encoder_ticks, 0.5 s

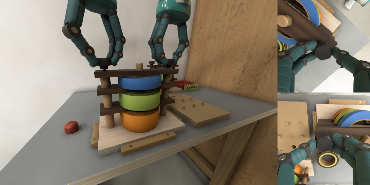R joints 118 85 -80 124 -71 88 155, 402 -228 1014, 2 0 -100, 1 100 0, 24, tips 0 -21 146, 12 21 146, -12 20 146. L joints 117 32 -66 96 -80 97 -149, 413 -56 1014, 0 -3 -100, -51 86 -3, 24, tips 0 21 145, 12 -20 146, -12 -20 146. Torso joints 430. Base. Head -25 18. Camera 187 -39 1008, 86 -39 -32, -42 -91 0
3392,3012,1140,3454,1246,3050,3810,24,0,-21,146,12,21,146,-12,20,146,3376,2416,1295,3143,1143,3149,358,24,0,21,145,12,-20,146,-12,-20,146,430,0,0,2048,1769,2258

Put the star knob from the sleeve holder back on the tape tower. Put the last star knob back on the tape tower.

3385,3012,1150,3454,1247,3054,3730,31,0,-25,146,12,25,146,-12,25,146,3379,2418,1290,3146,1143,3144,438,31,0,25,145,12,-24,147,-12,-25,146,430,0,0,2048,1769,2258
